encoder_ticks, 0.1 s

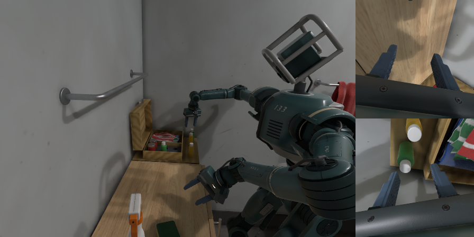R joints 87 88 -92 97 78 -82 79, 391 -554 124, 7 -19 -98, 94 35 0, 53. L joints 97 57 -126 135 18 -50 -4, 432 152 101, 66 -30 -69, 63 -29 72, 58. Torso joints 392. Base. Camera 513 781 585, -2 -95 -30, -100 1 3
3033,3055,997,3149,2932,1115,2948,53,3152,2694,612,3582,2256,1478,1998,58,392,0,0,2048

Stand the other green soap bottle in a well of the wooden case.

3020,3070,990,3142,2931,1137,2930,53,3152,2694,612,3582,2256,1478,1998,58,392,0,0,2048
